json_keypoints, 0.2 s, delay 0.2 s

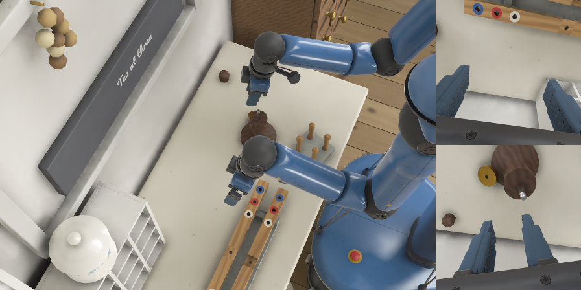R 512 28 869, 18 7 -98, -38 92 0, 35. L 430 297 897, 25 0 -97, 0 100 0, 94. Base. Camera 157 808 2239, 24 -39 -89, -90 -42 -6
{"right": {"points": [489.7, 19.2, 986.7, 522.2, 2.5, 869.1, 501.0, 53.2, 868.9]}, "left": {"points": [400.7, 296.2, 1013.7, 430.2, 353.5, 897.5, 430.6, 239.5, 897.3]}, "base": [0.0, 0.0, 0.000]}

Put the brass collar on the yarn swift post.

{"right": {"points": [494.3, -35.0, 984.9, 544.2, -44.9, 868.2, 486.8, 17.9, 869.3]}, "left": {"points": [400.5, 296.2, 1014.0, 429.9, 353.5, 897.8, 430.4, 239.5, 897.7]}, "base": [0.0, 0.1, 0.000]}
